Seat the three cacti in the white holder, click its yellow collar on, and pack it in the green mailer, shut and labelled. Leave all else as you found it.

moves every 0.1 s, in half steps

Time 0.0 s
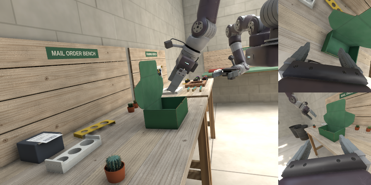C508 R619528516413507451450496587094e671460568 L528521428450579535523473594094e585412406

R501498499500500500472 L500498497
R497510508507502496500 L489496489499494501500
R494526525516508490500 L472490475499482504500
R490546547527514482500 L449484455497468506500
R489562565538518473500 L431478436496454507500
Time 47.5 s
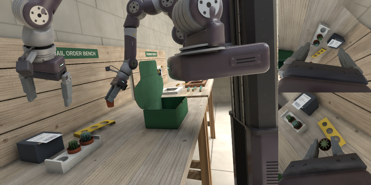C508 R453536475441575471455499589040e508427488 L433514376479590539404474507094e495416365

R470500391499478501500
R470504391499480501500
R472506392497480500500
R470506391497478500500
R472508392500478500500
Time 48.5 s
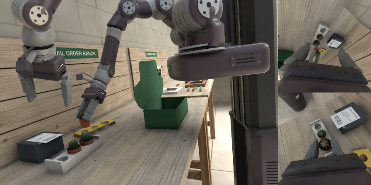C508 R436541417456575450425500567040e495437456 L433514376479590539404474507094e495416365

R476506405500482500500
R480504426499486501500
R487502448499490501500
R494500475499494501500
hold
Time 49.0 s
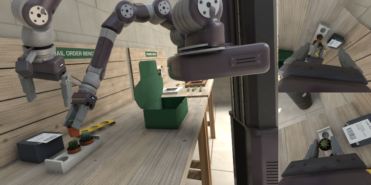C508 R432542402461575446419500559040e492443447 L433514376479590539404474507094e495416366

hold
hold
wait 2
R503498503
R503498506
hold
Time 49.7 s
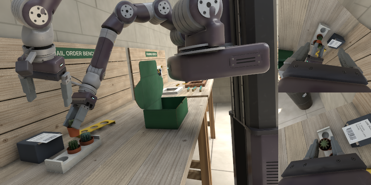C508 R431542402461574446419500559040e492443447 L433514376479590539404474507094e495416365

hold
hold
R492502486
R480510469
R469516455
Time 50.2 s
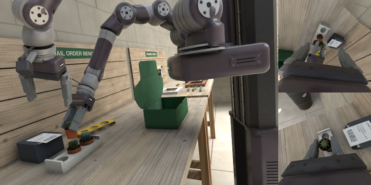C508 R429544399461575446419500559040e491446445 L433514376479590539404474507094e495416365

R465522448
R472532458
R483542472
R493542487
R499534499
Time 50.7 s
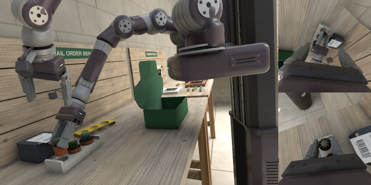C508 R422554389461575446419500559040e488459440 L433514376479590539404474507094e495416366

R501518501
hold
hold
hold
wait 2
R503502503
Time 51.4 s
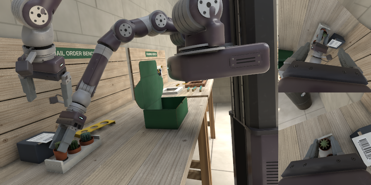C508 R422556389461574446419500559040e488462439 L433514376479590539404474507094e495416366

R503506503
R501508501
R503510500
R504510501
R503508503
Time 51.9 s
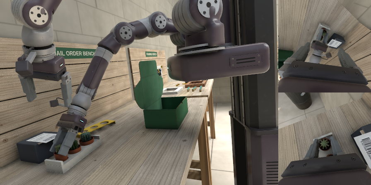C508 R422559389461574446419500559040e487465439 L433514376479590539404474507094e495416366

R501508501
R503508500500502500500
R504508501
R504508501
R503508503
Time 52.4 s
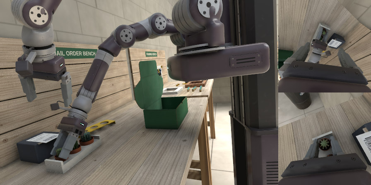C508 R422562389460575446420500559040e487468439 L433514376479590539404474507094e495416366

R501504501
hold
hold
R503502503501500501509
hold
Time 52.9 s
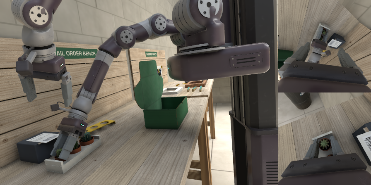C508 R422563389460574446420500559045e487468439 L433514376479590539404474507094e495416365

hold
hold
R504496501
R504482501
R503462500
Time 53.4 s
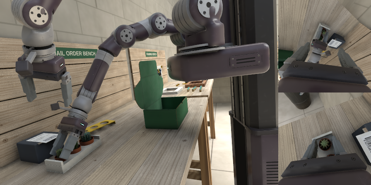C508 R422561389460574447420499559049e488467439 L433514376479590539404474507094e495416366

R503440500
R504422501
R507422524
R513438561501502499500
R517462591
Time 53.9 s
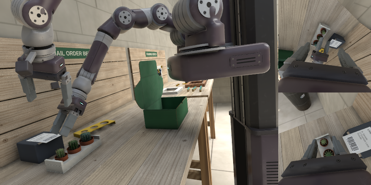C508 R424544397459575447420499560049e489450443 L433514376479590539404474507094e495416366

R518478606
R520490610
R520496610500502497500
R520498608
R520500608501502499500
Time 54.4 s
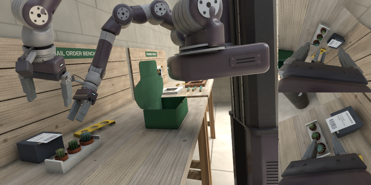C508 R428542426459575448421500561049e489441460 L433514376479590539404474507094e495416365

R520502610
R520502610501502499500
R521506609
R520508610501502499500
R520510610
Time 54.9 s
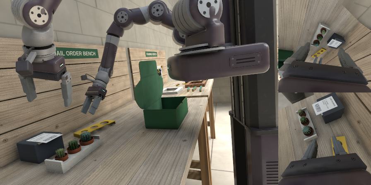C508 R433543455459576449422500563049e490439478 L433514376479590539404474507094e495416365

R520514608501502499500
R520520605
R518524600501502499500
R514520585
R511514559
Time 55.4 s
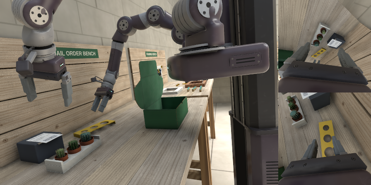C508 R437548480459576450423500563049e492444496 L433514376479590539404474507094e495416365

R508508534503502500500
R506502514
hold
R501500499500500500500
hold
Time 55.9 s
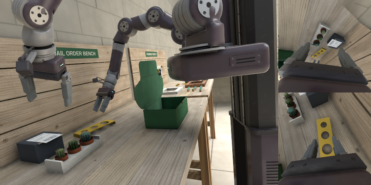C508 R437549483459577451423500564049e493445499 L433514376479590539404474507094e495416365

R501498501500500500540
R497508494
R489526483
R482544476499502501500
R480554475
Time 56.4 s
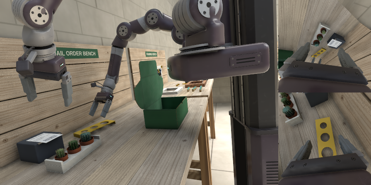C508 R434557480459576451424500564089e491451497 L433514376479590539404474507094e495416365

R483554477
R486548480
R490542484
R492536486
R494524492
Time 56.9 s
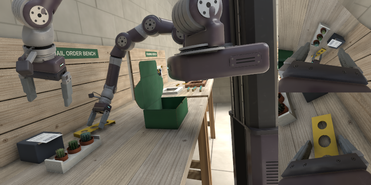C508 R430569475459576450423500564089e487464494 L433514376479590539404474507094e495416365

hold
R501500501
hold
R503498500500500500497
R501498499500500500496
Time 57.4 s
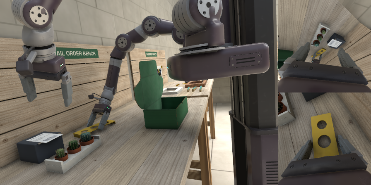C508 R430570475458576451424500565085e487465494 L433514376479590539404474507094e495416365

hold
R501498501500500500497
hold
R503498500500500500497
hold
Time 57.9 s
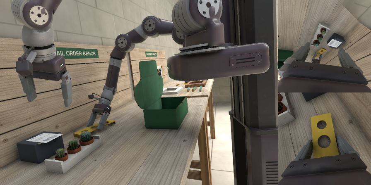C508 R430570475458576451424500565079e487466494 L433514376479590539404474507094e495416365

R503498500500500500497
hold
R503498500500500500497
hold
R501498499500500500497
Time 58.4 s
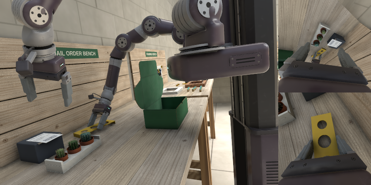C508 R430570475459576451424500565073e487465494 L433514376479590539404474507094e495416365

hold
hold
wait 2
R501498501500500500497
R501498501500500500496
hold
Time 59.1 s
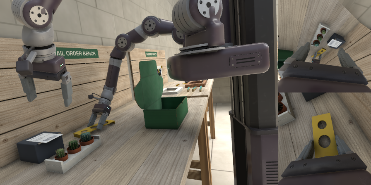C508 R430570475459577451424500565068e487465494 L433514376479590539404474507094e495416365

hold
R503478500
R501458499
R500442489
R497436475500496500500
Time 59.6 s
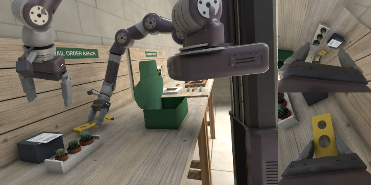C508 R430562474458577451424500565068e487458493 L433514376479590539404474507094e495416365

R490436450500492500500
R483440429500490500500
R480444418500490500500
R479446414500490500500
R479454411499488501500
